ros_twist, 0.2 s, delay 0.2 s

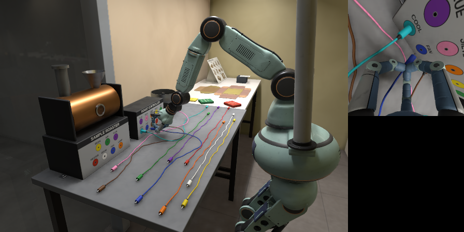R 592 18 38, 61 -4 -79, 33 -89 30, 1, tips 0 -9 133, 7 3 130, -6 6 134. Base. Camera 4 1033 534, 40 -85 -34, -91 -42 -1

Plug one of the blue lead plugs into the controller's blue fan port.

twist: {linear: {x: 0.044, y: 0.002, z: 0.012}, angular: {x: 0.00, y: 0.00, z: -0.30}}
gripper: {position: 0.000}
thumb: {thumb_x: 0.000, thumb_y: 0.000, thumb_z: 0.000}
index: {index_x: 0.000, index_y: 0.000, index_z: 0.000}
middle: {middle_x: 0.000, middle_y: 0.000, middle_z: 0.000}
cmd_vel: {linear: {x: 0.000, y: 0.000}, angular: {z: 0.00}}
